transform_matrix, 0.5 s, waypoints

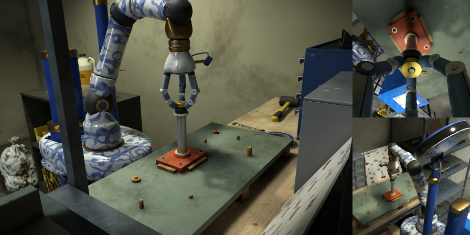R 453 -8 244, 0 0 -100, 50 -87 0, 27, tips 0 -21 146, 19 11 145, -19 11 146. Base. Camera 965 -675 477, -59 74 -31, 79 61 -3
matrix: 0.867 0.499 0.000 0.453 0.499 -0.867 -0.002 -0.008 -0.001 0.001 -1.000 0.244; gripper: 0.027; thumb: 0.000 -0.021 0.146; index: 0.019 0.011 0.145; middle: -0.019 0.011 0.146
base: 0.000 0.000 0.000

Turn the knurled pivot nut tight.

matrix: 0.838 -0.545 0.002 0.453 -0.545 -0.838 -0.008 -0.008 0.006 0.006 -1.000 0.242; gripper: 0.012; thumb: 0.000 -0.009 0.141; index: 0.006 0.004 0.139; middle: -0.006 0.002 0.139
base: 0.000 0.000 0.001
